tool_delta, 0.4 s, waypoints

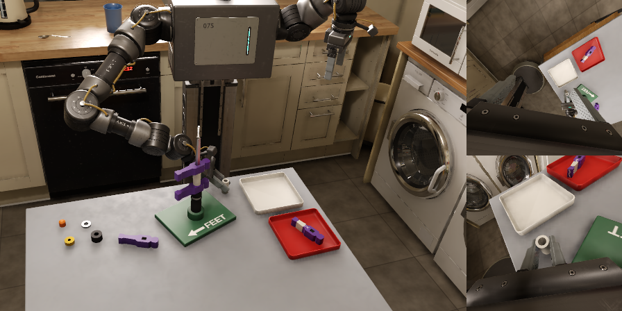R 46 1017 1237, 76 64 -7, -9 0 -100, 21. L 352 622 1345, 0 100 0, -44 0 -90, 110. Camera 1050, 4 58 81, 100 -7 0

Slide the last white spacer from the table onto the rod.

R595500392519500485479 L500500500
